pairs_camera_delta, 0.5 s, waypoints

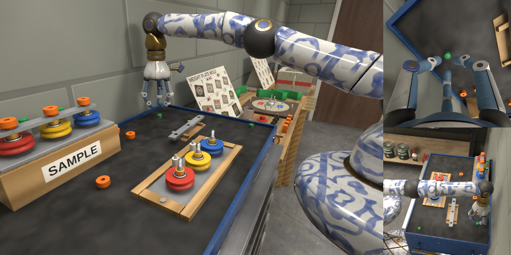R -116 -85 778, -1 91 41, 0 41 -91, 27, tips 0 -22 146, 19 11 147, -19 11 146. Base. Camera 295, 1 -91 -41

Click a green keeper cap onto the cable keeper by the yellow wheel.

position x=+1 y=+32 z=+17 grip=+1 thumb thumb_x=+0 thumb_y=+0 thumb_z=+0 index index_x=+0 index_y=+0 index_z=+0 middle middle_x=+0 middle_y=+0 middle_z=+0 | base forward=+0 left=+0 turn_left=+0.0
